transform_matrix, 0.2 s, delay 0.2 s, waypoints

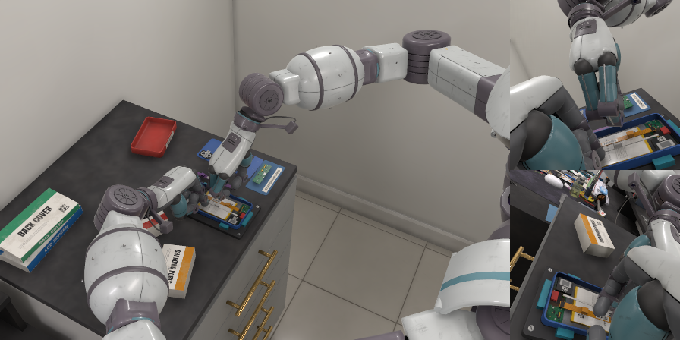R 664 -82 934, 3 6 -100, 25 97 7, 4, tips 24 40 133, 27 75 135, 9 55 93. L 710 -24 926, -24 -40 -88, -11 92 -39, 0, tips 29 -55 100, 25 -62 154, 9 -54 93. Base. Camera 218 628 1911, 32 -60 -73, -88 -47 0
right matrix: -0.968 0.250 0.031 0.664 0.252 0.966 0.060 -0.082 -0.015 0.065 -0.998 0.934; gripper: 0.004; thumb: 0.024 0.040 0.133; index: 0.027 0.075 0.135; middle: 0.009 0.055 0.093
left matrix: -0.965 -0.109 -0.238 0.710 -0.005 0.916 -0.401 -0.024 0.262 -0.385 -0.885 0.926; gripper: 0.000; thumb: 0.029 -0.055 0.100; index: 0.025 -0.062 0.154; middle: 0.009 -0.054 0.093
base: 0.000 0.000 0.000

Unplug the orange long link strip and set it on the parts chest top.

right matrix: -0.991 0.137 0.014 0.658 0.137 0.989 0.058 -0.056 -0.006 0.059 -0.998 0.923; index: 0.027 0.076 0.136
left matrix: -0.962 -0.110 -0.249 0.707 -0.008 0.925 -0.380 -0.025 0.273 -0.363 -0.891 0.902; index: 0.026 -0.057 0.153; middle: 0.008 -0.054 0.092
base: 0.000 0.001 0.000
